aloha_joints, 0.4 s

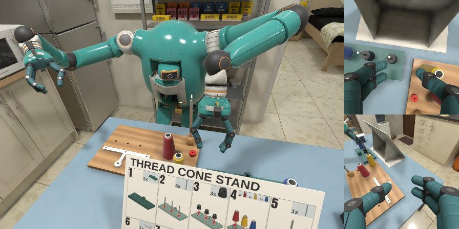R joints 56 70 3 100 102 -76 69, 555 -264 1128, 48 69 -53, 82 -57 0, 34, tips 0 -26 146, 12 25 147, -12 25 147. L joints 133 81 -112 108 -90 63 -28, 563 290 1001, 39 6 -92, 15 -99 0, 49, tips 0 34 146, 12 -33 147, -12 -33 147. Torso joints 435. Base. Camera 962 313 1409, -75 -27 -60, -30 95 -4
[2.314, 1.408, -1.951, 1.882, -1.571, 1.091, -0.488, 0.39, 0.000, 0.034, 0.146, 0.012, -0.033, 0.147, -0.012, -0.033, 0.147, 0.977, 1.217, 0.057, 1.743, 1.788, -1.335, 1.201, 0.27, 0.000, -0.026, 0.146, 0.012, 0.025, 0.147, -0.012, 0.025, 0.147, 0.435, 0.000, 0.000, 0.000]

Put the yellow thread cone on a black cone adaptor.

[2.295, 1.218, -1.941, 1.914, -1.626, 1.034, -0.323, 0.40, 0.000, 0.034, 0.146, 0.012, -0.033, 0.147, -0.012, -0.033, 0.147, 0.982, 1.220, 0.060, 1.744, 1.791, -1.336, 1.204, 0.27, 0.000, -0.026, 0.146, 0.012, 0.025, 0.147, -0.012, 0.025, 0.147, 0.433, 0.000, 0.000, 0.000]
